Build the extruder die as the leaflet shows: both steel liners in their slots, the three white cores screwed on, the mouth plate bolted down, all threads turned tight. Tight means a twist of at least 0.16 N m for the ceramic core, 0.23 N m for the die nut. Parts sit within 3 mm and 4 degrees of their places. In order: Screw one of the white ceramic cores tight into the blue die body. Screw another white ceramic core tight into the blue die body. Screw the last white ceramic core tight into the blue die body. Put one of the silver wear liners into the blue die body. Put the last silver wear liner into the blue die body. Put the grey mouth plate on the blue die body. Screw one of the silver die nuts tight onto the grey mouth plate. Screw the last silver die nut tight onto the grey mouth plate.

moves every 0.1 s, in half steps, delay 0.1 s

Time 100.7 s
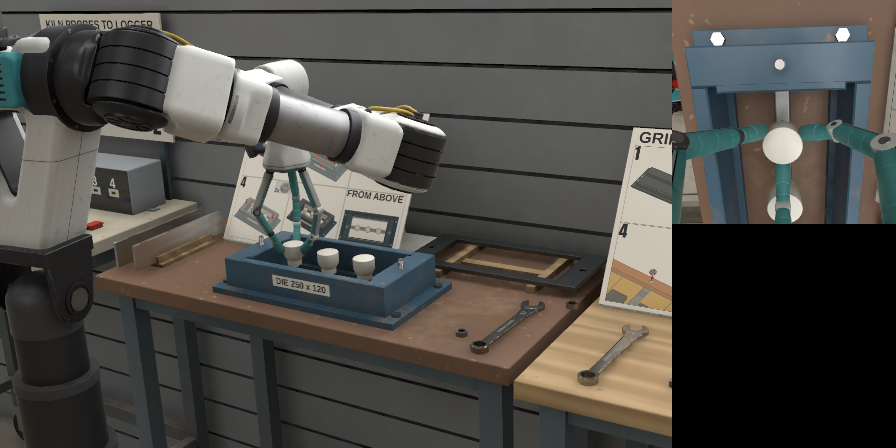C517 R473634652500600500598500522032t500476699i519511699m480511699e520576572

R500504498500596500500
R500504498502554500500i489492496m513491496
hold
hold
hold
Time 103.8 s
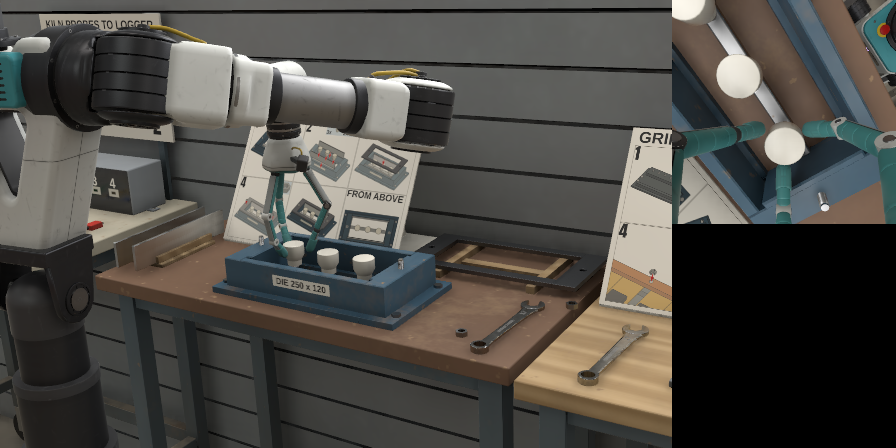C517 R473634652501600500400501492042t500472700i523514699m476514700e525561574

R502500498500362500500
R502500498500362500500
R502500498500362500500
R500500498500362500500
R501500496498362500500
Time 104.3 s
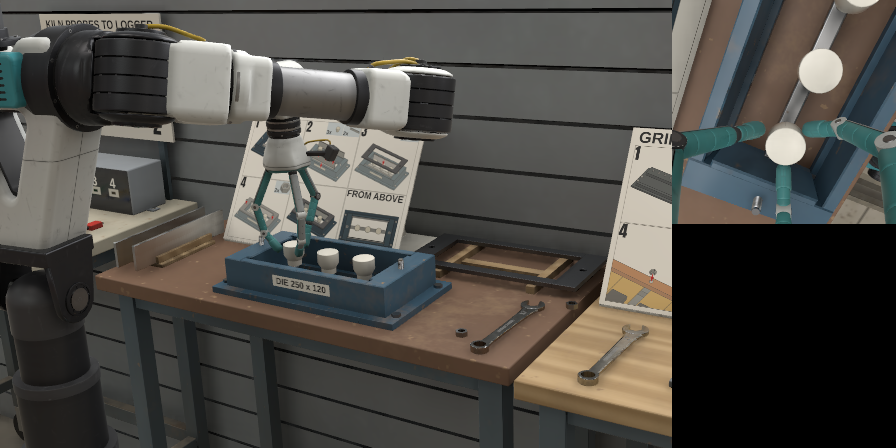C517 R473634652501600500450500413042t500472700i523514699m476514700e525558574

R501500496498362500500e497482517
R502498498500362500500
R500500498500368502500
R499500496500404502500
R501500496
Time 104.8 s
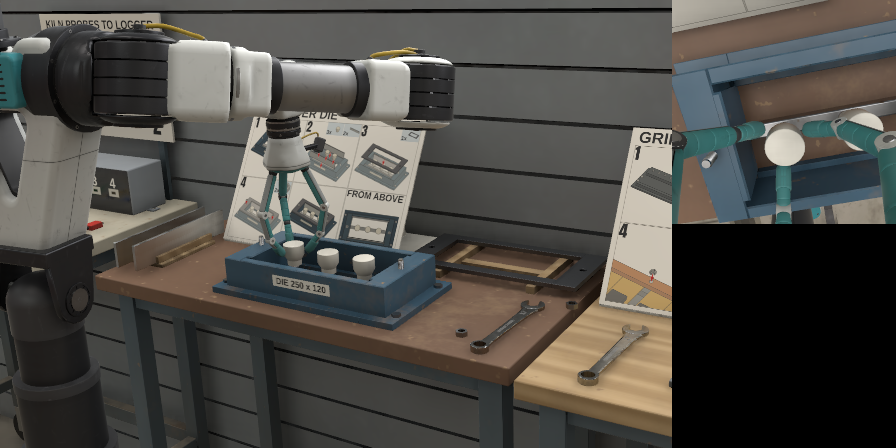C517 R473634652500600500539500408042t500472700i523514699m476514700e526555575

R502500498500480500500
R502500498
hold
hold
R501500496500502500500t500505500i496498500m505498500
R501500496500506500500
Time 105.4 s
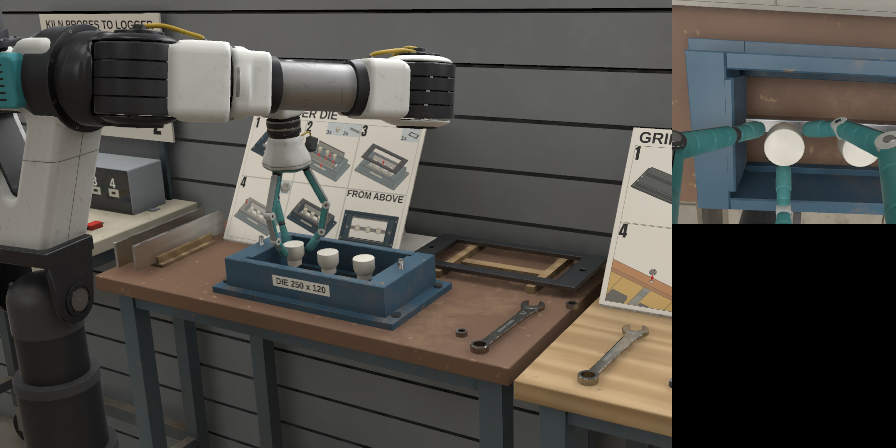C517 R473634652500600500547500412040t500474700i523513699m477513699e526555575

R501500496500516500500t500505500i496498500m504498500
R502500498502530500500t500502499
R502500498502564500500t500506498i493496498m507495498
R502500498502598500500t500509497i489494496m511492496
R502500498500624500500t500508498m511492496e492508514
